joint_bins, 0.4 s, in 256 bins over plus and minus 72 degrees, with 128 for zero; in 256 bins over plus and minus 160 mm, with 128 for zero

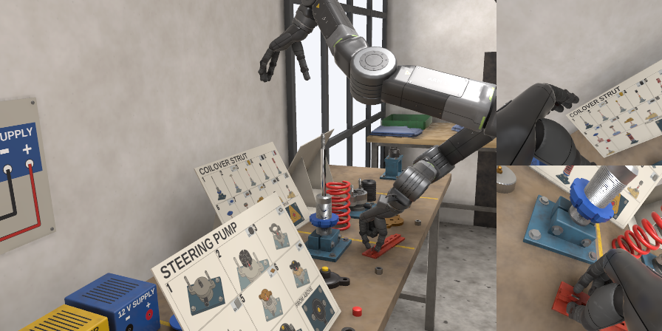R joints 50 11 -86 104 14 -107 104, 381 16 28, 0 0 -100, 93 -36 0, 6, tips 15 32 124, 15 62 126, 6 44 75, -10 41 66, -22 39 60. L joints 105 3 -50 51 46 -101 35, 614 48 501, 0 0 -100, -100 0 0, 96, tips 15 12 123, 21 -106 124, 4 -106 125, -13 -107 122, -28 -104 102. Torso joints 320. Base. Camera 78 1254 567, 47 -85 -23, -88 -48 -5

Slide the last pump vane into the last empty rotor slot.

128 128 128 128 128 128 128 0 128 132 128 128 123 129 128 128 128 128 128 128 128 128 128 128 128 128 128 128 128 128 255 128 128 128 128 128 128 128 128 128 128 128 128 128 128 128 128 128 128 128
